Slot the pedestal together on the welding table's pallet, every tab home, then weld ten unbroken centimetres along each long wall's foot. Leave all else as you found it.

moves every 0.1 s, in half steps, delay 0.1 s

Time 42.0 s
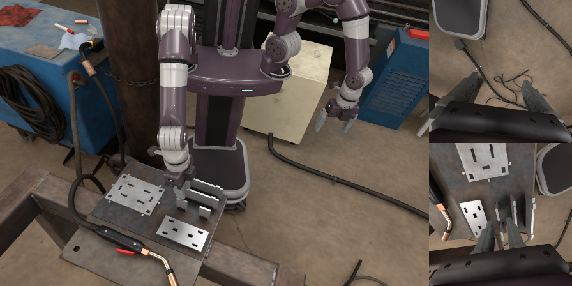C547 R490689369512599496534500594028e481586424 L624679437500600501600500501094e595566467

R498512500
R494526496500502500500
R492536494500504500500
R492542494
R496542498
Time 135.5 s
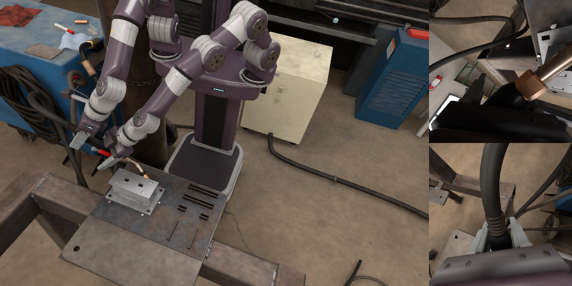C547 R404670399442580487488507599041e451583461 L416690397427567486543530415061e503610440

hold
hold
hold
R510494506 L490490500496510504500
R510490506 L490488500486518502500
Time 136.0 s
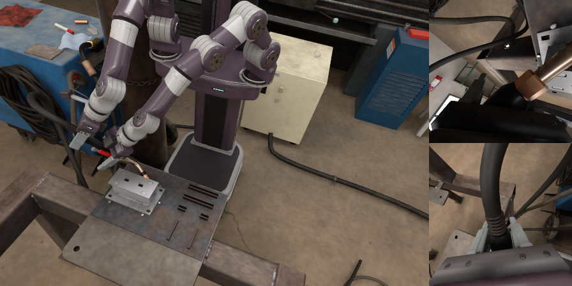C547 R404670399442580487488507599041e451583461 L416690397427567486543530415061e503610440

L490486500478524501500
L490490500476524501490
L490494502476522501490
L490492500476522499460
R508494504 L488492500476524499490
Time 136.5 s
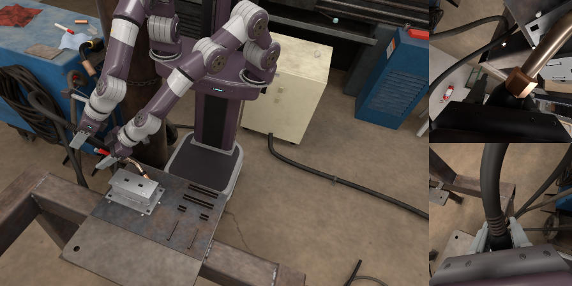C547 R404670399442580487488507599041e451583461 L416690396426566485529512405052e505613441

L488492500476522499490
R508498502 L488492498484516501490
R508500498 L486494496492510500490
L486494496496506502490
L486492498498504502490
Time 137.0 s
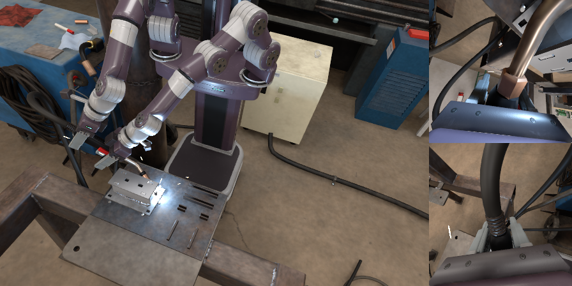C547 R403670398442580487488507599041e451583461 L417691396426565485519499402047e506615441

hold
hold
hold
hold
R510496504 L486490500
